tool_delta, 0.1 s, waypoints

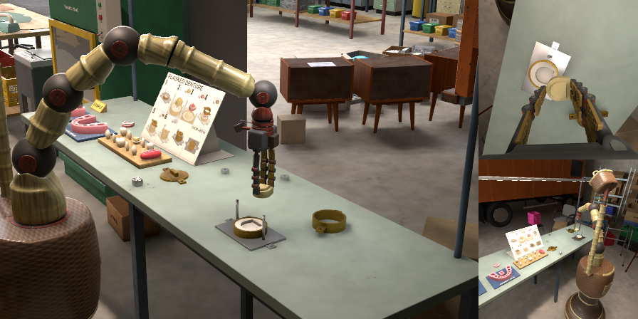R 68 781 1897, 0 100 0, 50 0 86, 53. Base. Camera 1786, 0 35 94, 100 0 0

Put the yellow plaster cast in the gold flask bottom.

R505454511501500540494
